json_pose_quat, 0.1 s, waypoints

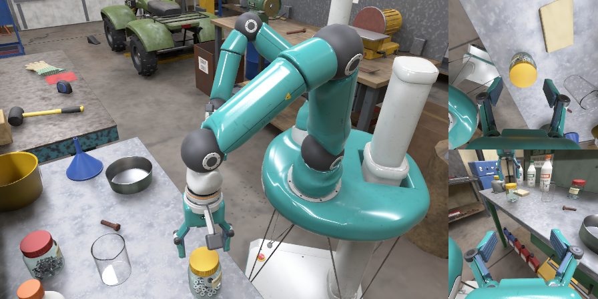R 386 173 90, -8 98 -21, 100 8 0, 96. L 292 528 128, 2 3 -100, 91 41 3, 76. Camera 159 933 657, 18 -81 -56, -98 -22 0
{"right": {"position": [0.386, 0.173, 0.090], "rotation": [0.463, -0.528, -0.570, -0.427], "gripper": 0.096}, "left": {"position": [0.292, 0.528, 0.128], "rotation": [0.001, -0.543, -0.840, -0.020], "gripper": 0.076}}

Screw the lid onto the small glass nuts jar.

{"right": {"position": [0.386, 0.173, 0.091], "rotation": [0.468, -0.529, -0.567, -0.425]}, "left": {"position": [0.293, 0.529, 0.140], "rotation": [-0.002, -0.542, -0.839, -0.055], "gripper": 0.091}}
